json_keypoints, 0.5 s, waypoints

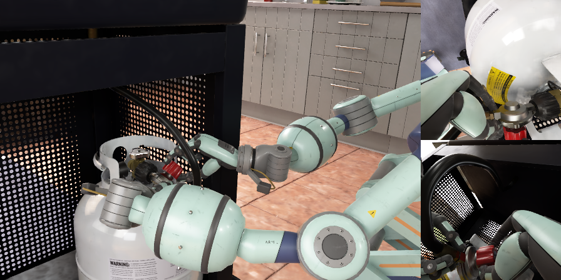R 578 323 571, 75 38 -55, 45 31 83, 17, tips 16 25 124, 15 71 126, 7 44 64, -10 41 57. L 556 370 543, 29 -95 16, 6 18 98, 12, tips 15 -35 124, 21 -63 125, 4 -61 126, -13 -57 122. Camera 67 973 922, 52 -79 -32, -83 -55 3
{"right": {"points": [488.2, 278.1, 636.5, 569.4, 317.3, 555.2, 586.3, 328.9, 586.2], "thumb": [16.4, 25.1, 123.8], "index": [15.4, 70.8, 125.6], "middle": [6.5, 43.7, 64.0], "ring": [-9.7, 41.3, 56.8]}, "left": {"points": [521.5, 483.5, 524.5, 556.9, 373.0, 558.8, 555.0, 367.2, 527.8], "thumb": [15.2, -35.4, 123.7], "index": [21.4, -62.8, 125.1], "middle": [3.7, -61.3, 126.1], "ring": [-12.7, -56.6, 121.8]}}

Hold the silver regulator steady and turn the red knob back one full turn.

{"right": {"points": [470.4, 276.8, 596.3, 577.5, 317.9, 559.5, 577.9, 328.6, 579.4], "thumb": [17.5, 59.9, 110.5], "index": [21.6, 32.5, 109.4], "middle": [6.5, 44.7, 62.3], "ring": [-9.7, 42.2, 56.0]}, "left": {"points": [521.6, 483.5, 524.5, 556.5, 371.9, 553.3, 555.3, 368.2, 533.3], "thumb": [16.2, -58.5, 114.6], "index": [20.1, -48.8, 120.0], "middle": [4.7, -49.6, 120.4], "ring": [-12.7, -56.7, 121.8]}}
